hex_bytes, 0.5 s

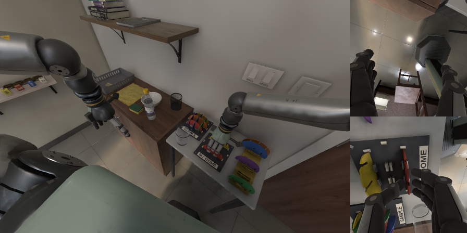R 217 582 307, -8 99 -10, -65 -13 -75, 12, tips 0 -16 145, 23 14 147, 0 14 146, -23 14 147. L -270 410 307, 0 100 0, 91 0 -41, 126, tips 0 76 145, 23 -74 147, 0 -74 147, -23 -74 147. Base. Camera 1462, 0 74 68, 100 0 0

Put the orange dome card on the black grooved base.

8897C75877E47EB96EE798008008008008008008008008008008008007FC7FF7FF800800800000800800800800800800800800800800800800800800800
